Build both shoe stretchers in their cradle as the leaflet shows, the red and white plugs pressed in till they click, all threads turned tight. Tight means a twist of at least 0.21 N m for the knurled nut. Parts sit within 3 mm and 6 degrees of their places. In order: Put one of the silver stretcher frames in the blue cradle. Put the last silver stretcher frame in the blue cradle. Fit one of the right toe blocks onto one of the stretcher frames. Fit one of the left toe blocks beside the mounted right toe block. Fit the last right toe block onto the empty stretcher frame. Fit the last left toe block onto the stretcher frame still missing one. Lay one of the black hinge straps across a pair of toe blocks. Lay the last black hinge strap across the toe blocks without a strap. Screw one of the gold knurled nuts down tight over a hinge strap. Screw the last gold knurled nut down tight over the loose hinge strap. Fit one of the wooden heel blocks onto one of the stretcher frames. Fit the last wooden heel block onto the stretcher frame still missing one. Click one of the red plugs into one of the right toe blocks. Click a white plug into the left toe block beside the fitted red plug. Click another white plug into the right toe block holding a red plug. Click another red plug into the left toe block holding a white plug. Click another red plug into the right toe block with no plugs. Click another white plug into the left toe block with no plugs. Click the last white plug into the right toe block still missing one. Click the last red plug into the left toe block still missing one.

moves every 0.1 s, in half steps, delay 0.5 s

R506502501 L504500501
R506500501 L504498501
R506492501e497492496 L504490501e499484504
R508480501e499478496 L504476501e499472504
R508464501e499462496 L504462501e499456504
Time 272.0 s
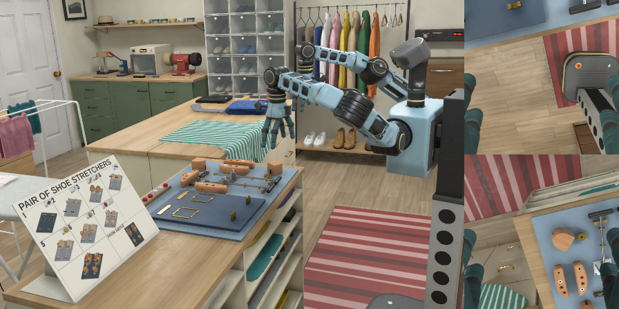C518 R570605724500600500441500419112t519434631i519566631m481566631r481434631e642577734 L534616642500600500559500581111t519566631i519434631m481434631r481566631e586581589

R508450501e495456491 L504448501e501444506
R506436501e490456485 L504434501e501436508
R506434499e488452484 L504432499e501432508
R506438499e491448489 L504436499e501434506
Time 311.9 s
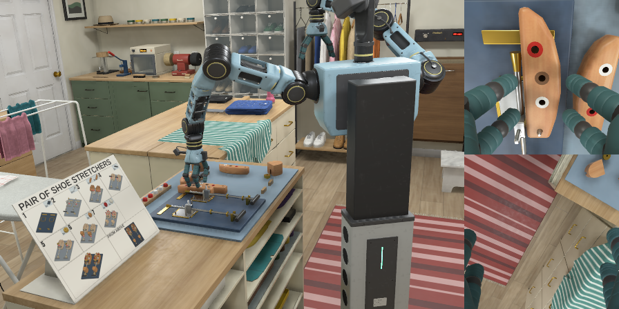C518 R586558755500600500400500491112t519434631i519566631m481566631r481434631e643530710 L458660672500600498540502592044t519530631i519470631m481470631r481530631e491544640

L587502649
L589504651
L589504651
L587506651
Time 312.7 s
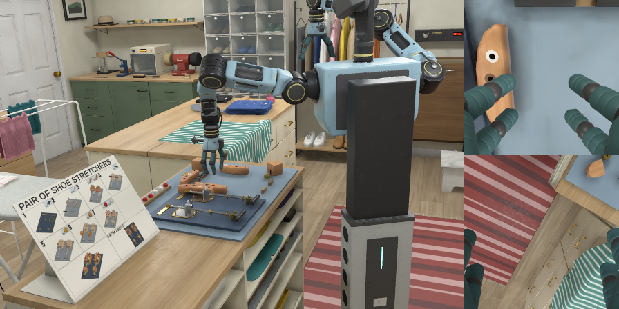C518 R586558755500600500400500491112t519434631i519566631m481566631r481434631e643530710 L478660708500600498540502592045t519531631i519470631m481469631r481531631e484562649

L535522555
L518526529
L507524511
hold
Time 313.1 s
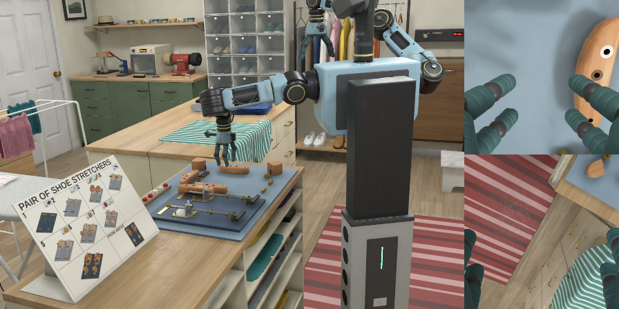C518 R586558755500600500400500491112t519434631i519566631m481566631r481434631e643530710 L489660730500600499539501592045t519531631i519469631m481469631r481531631e486592658

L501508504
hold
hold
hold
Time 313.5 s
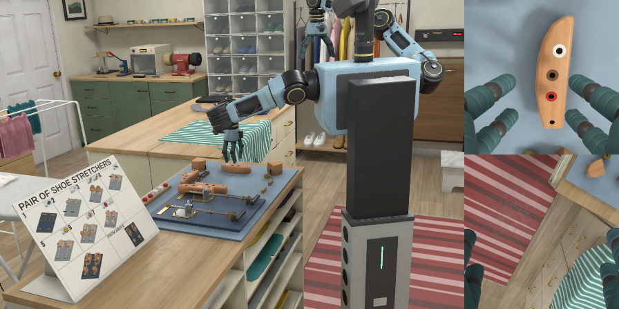C518 R586558755500600500400500491112t519434631i519566631m481566631r481434631e643530710 L493663736500600500539500592045t519531631i519469631m481469631r481531631e490599664

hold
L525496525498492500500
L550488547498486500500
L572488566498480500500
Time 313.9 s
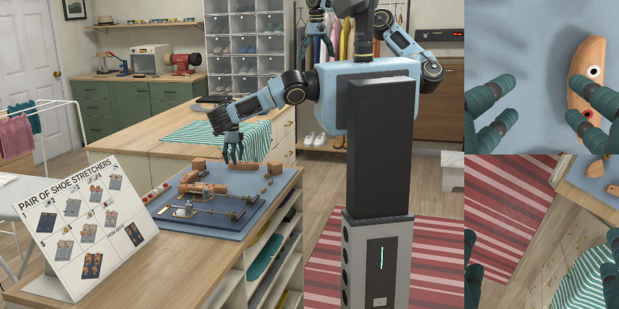C518 R586558755500600500400500491112t519434631i519566631m481566631r481434631e643530710 L493663736499600500539500592045t519531631i519469631m481469631r481531631e490599664

L575494571498480500500
L557508554498484500500
L534518533500490500500
L516518514
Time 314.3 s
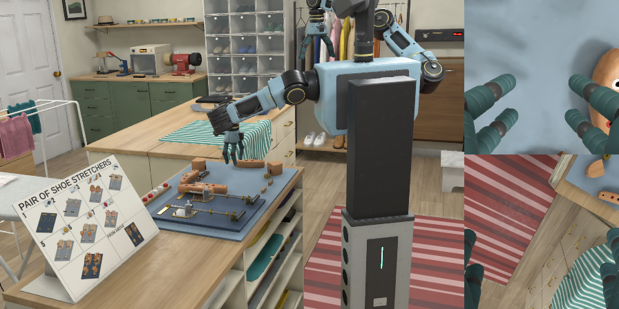C518 R586558755500600500400500491112t519434631i519566631m481566631r481434631e643530710 L495663738500600500537500593045t519531631i519469631m481469631r481531631e491600667

hold
hold
hold
hold
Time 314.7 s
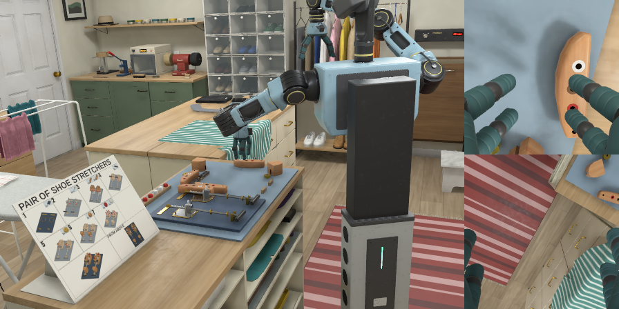C518 R586558755500600500400500491112t519434631i519566631m481566631r481434631e643530710 L505662747500600499528501596045t519531631i519469631m481469631r481531631e497606676

L501504504
hold
L500504502
L500506502
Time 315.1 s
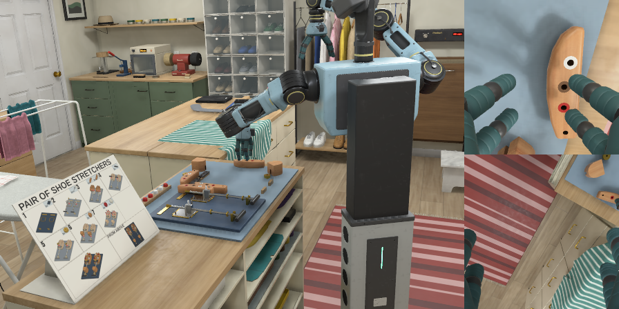C518 R586558755500600500400500491112t519434631i519566631m481566631r481434631e643530709 L506663748500600499527501596045t519531631i519469631m481469631r481531631e497606676

hold
hold
L501504504
hold
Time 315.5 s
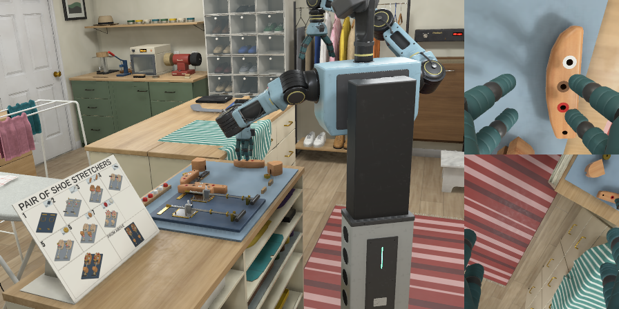C518 R586558755500600500400500491112t519434631i519566631m481566631r481434631e643530710 L506664748500600499527501596045t519531631i519469631m481469631r481531631e497606676

hold
L523494523500494500500
L543488542500488500500
L543494542500488500500
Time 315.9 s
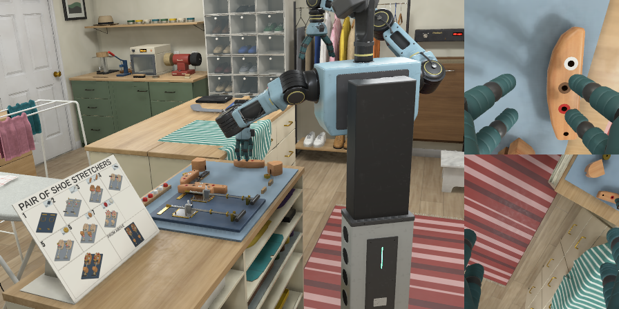C518 R586558755500600500400500491112t519434631i519566631m481566631r481434631e643530710 L505664748500600499527501596045t519531631i519469631m481469631r481531631e497606676

L530508530
L514514514
hold
hold
hold
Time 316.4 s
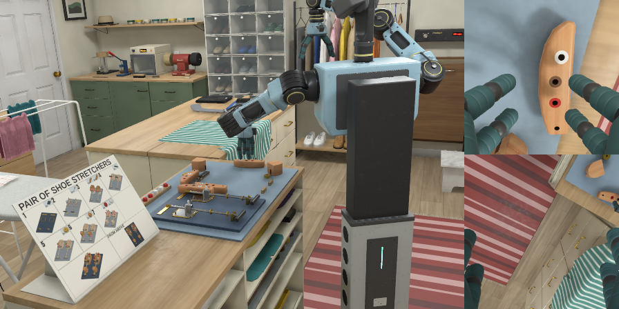C518 R586558755500600500400500491112t519434631i519566631m481566631r481434631e643530710 L510662752500600499522501598045t519531631i519469631m481469631r481531631e500607680

L501504504
hold
hold
hold
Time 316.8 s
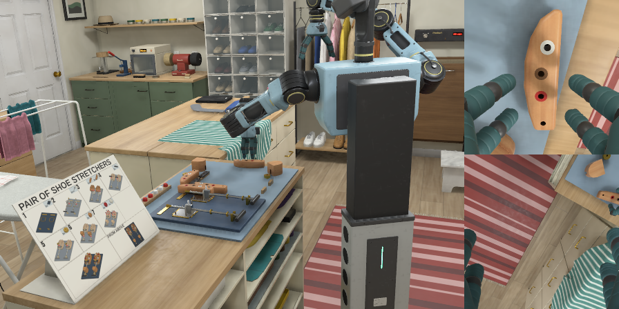C518 R586558755500600500400500491112t519434631i519566631m481566631r481434631e643530709 L511664753500600500521501598045t519531631i519469631m481469631r481531631e501608681

L501520504
L501536504
L501544504
L501540504
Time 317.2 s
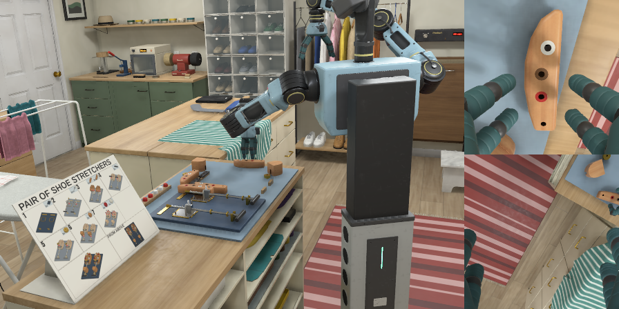C518 R586558755500600500400500491112t519434631i519566631m481566631r481434631e643530710 L511664753500600500521501598045t519531631i519469631m481469631r481531631e501608681

L501532504
L504526503
L502520502
L502516502
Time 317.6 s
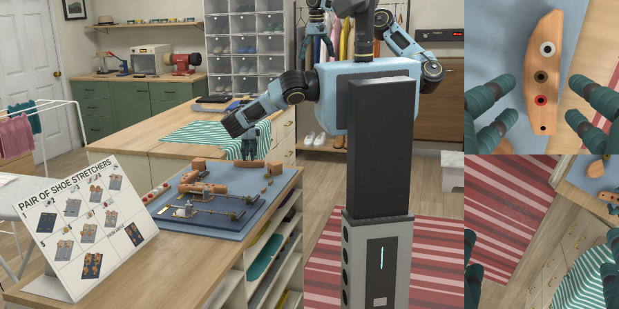C518 R586558755500600500400500491112t519434631i519566631m481566631r481434631e643530709 L511667753500600499521501598045t519531631i519469631m481469631r481531631e502609681

hold
hold
hold
Lt500495500i500506500m500506500r500495500
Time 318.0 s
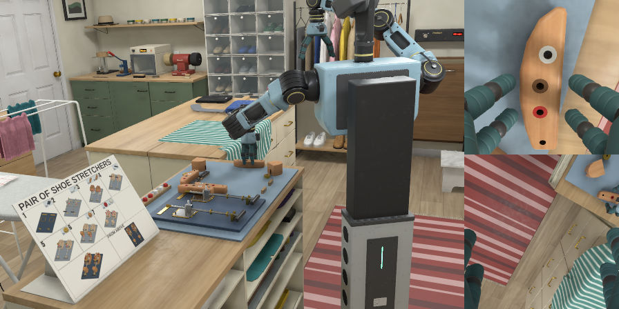C518 R586558755500600500400500491112t519434631i519566631m481566631r481434631e643530709 L511671753500600499521501598045t519531631i519469631m481469631r481531631e503610681

Lt500499500i500502500m500502500r500498500
Lt500494499i500510498m500510498r500490498
Lt500496500i500505500m500505500r500496500
Li500500501r500496501
Li500504500m500504500r500496500
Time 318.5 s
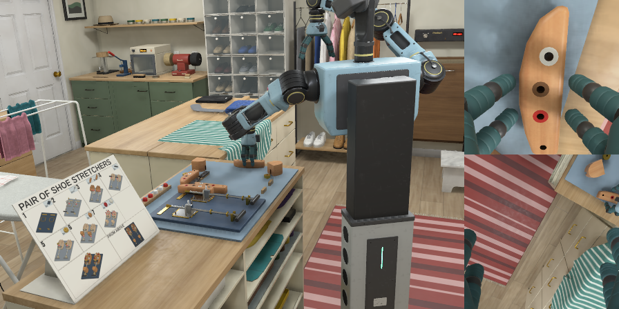C518 R586558755500600500400500491112t519434631i519566631m481566631r481434631e643530710 L511672753500600500521500598045t519531631i519470631m481469631r481531631e503610681

Lt500492498i500515496m500514496r500486496
Lt500486495i500524491m500523491r500478492
Lt500485495i500524491m500524491r500476491
Lr500477492
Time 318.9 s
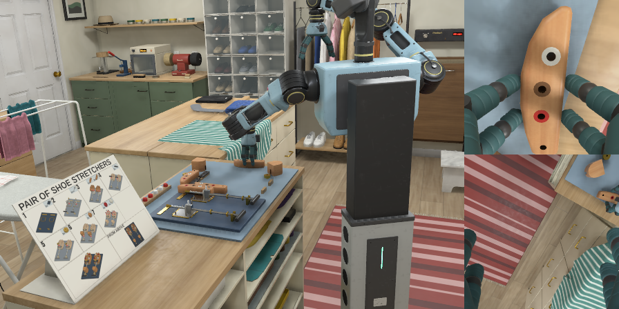C518 R586558755500600500400500491112t519434631i519566631m481566631r481434631e643530710 L511672753500600500521500598036t519526631i519474631m481475631r481526631e503610681

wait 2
L501492504
L501478504
L501456504
L502438500
L494414487
L478400467500502500500
